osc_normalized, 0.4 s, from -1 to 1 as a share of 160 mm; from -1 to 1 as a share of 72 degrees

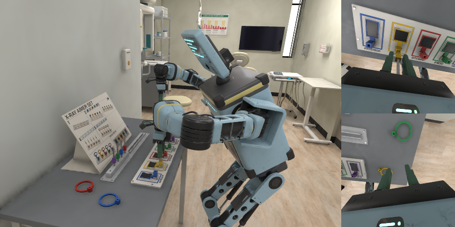R 387 -385 174, 0 0 -100, 1 -100 0, 37. L 427 133 82, 1 0 -100, -35 -94 0, 26. Base. Camera 512 1058 605, -13 -93 -33, -99 12 3

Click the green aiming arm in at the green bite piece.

[0.000, 0.000, 0.000, 0.000, 0.000, 0.000, 0.33, 0.146, -0.047, 0.187, 0.000, 0.000, 0.000, 0.53, 0.000, 0.000, 0.000]
